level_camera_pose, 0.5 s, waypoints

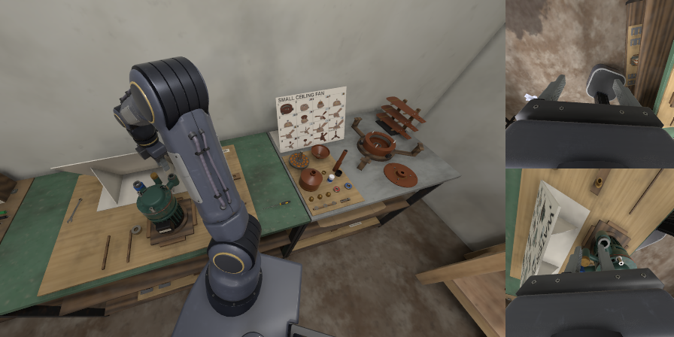R -335 539 443, 0 100 0, 77 0 -64, 30. L -544 468 -356, 1 100 1, -3 -1 100, 92. Base. Head -76 52. Camera 793, 0 78 62, 100 0 0
R416635361500600500577500436030 L364617161501600501497499600092 B500500500 E500500

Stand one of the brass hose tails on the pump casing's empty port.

R422635365500600500600500501030
